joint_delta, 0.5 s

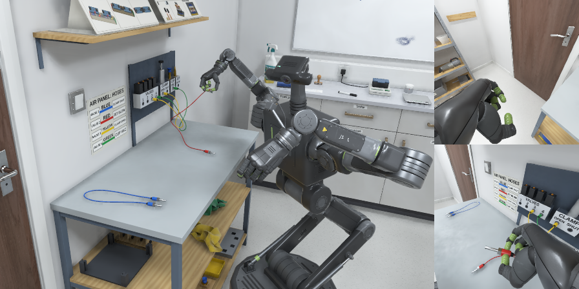R joints 106 132 -54 96 126 -97 8, 152 -558 281, 17 49 -86, 95 -32 0, 2, tips 18 34 107, 20 57 108, 6 45 63, -10 42 56, -22 42 51. L joints -12 107 53 120 95 -68 77, 460 277 284, 18 -45 -88, -93 -36 0, 13, tips 17 -27 106, 17 -67 107, 6 -44 74, -10 -40 66, -22 -39 59. Torso joints 182. Base. Camera 1010 1086 792, -45 -80 -39, -88 47 4

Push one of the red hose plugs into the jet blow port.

R531560515517273570715498t501509495i501490494m500500500r500500500l501500500 L499501500499500501500500t500500500i500500500m500500500r500500499l501501500 B500500500
